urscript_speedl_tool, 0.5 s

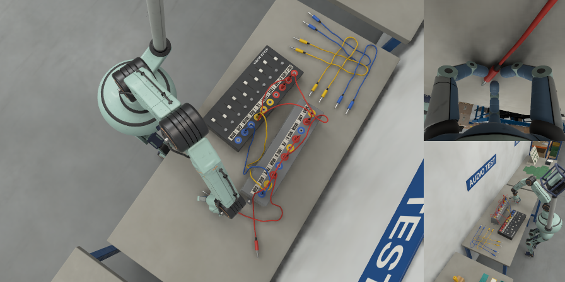R -2 1290 31, -26 96 9, -56 -7 -83, 25, tips 0 -20 133, 17 11 132, -18 11 133. Base. Camera 2143, 0 98 21, 100 0 0

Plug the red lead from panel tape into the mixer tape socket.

speedl(in_tool([0.003, 0.001, 0.006, 0.00, 0.00, 0.00]), a=5)
rq_move(227)
set_thumb([0.000, 0.001, -0.002])
set_index([-0.005, -0.002, -0.003])
set_middle([0.012, -0.006, -0.002])
set_base([0.000, 0.000, 0.000])
